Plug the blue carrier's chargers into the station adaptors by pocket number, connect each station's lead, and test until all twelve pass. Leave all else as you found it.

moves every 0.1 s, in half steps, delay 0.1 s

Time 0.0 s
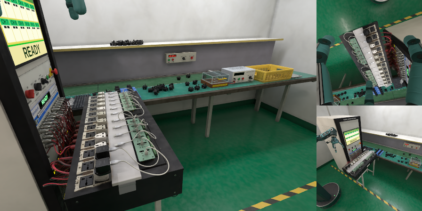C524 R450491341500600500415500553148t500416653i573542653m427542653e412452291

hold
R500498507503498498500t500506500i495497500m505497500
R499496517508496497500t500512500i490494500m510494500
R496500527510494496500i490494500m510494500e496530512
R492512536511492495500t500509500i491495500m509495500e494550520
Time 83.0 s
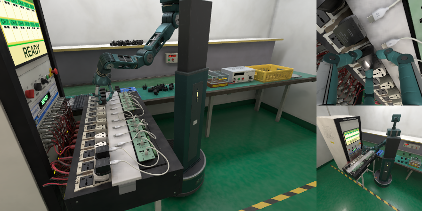C524 R417592477491600499574506433036t500474652i521512651m475514651e477540515

hold
R500498500t500527486i471483481m533481480
Rt500522489i476486486m527484485
Rt500521491i478487488m526485487
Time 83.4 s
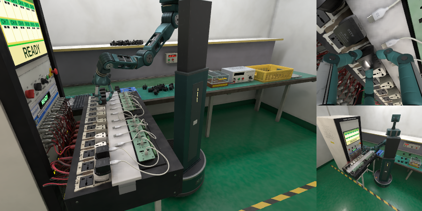C524 R417592477492600499574505433036t500474652i521512651m475514652e477540515

hold
R500498500502498499500m526485486
Rt500512495i487493494m515491493
R500498500500500500500t500501500i499499500m502499500
Rt500499500i501500500m499500500
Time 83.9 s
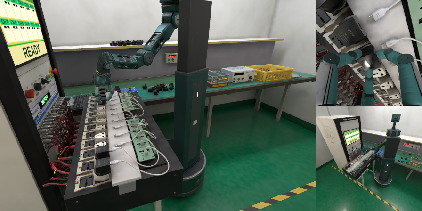C524 R417592477492600499574505433037t500474652i522513651m475515652e477540515

Rt500499500i501501500m499501500
Rt500499499i501501499m499501499
Rt500498499i502501499m499501499
Rt500495500i505503500m496502500
Rt500494500i505503501
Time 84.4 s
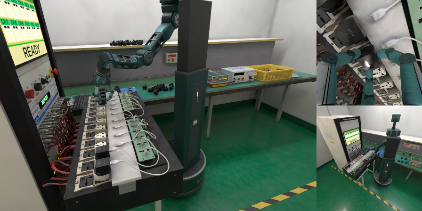C524 R417592477492600499574505433045t500469652i525514651m472516652e477540515

R501500502t500496500m498501500
hold
Rm501500500
Ri501501500
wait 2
R500496500t500496500i504502500m497502500
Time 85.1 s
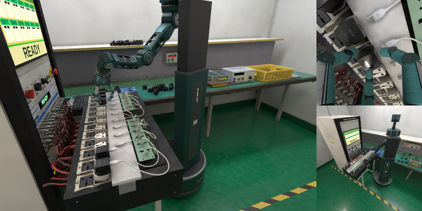C524 R417592477492600499574505433052t500466652i530517652m470517652e477540515

R500488500
R500476500
R499468503497502502500
R501464513484510508500
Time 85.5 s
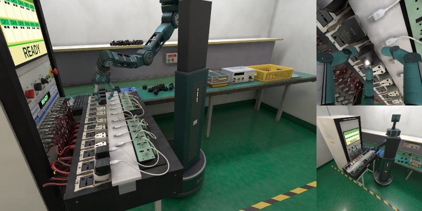C524 R417587477491600498574505432059t500462652i533519652m467519652e477540516

R501464528471518514500
R501474547455530519500
R502484558444540524500
R499488572437552524500
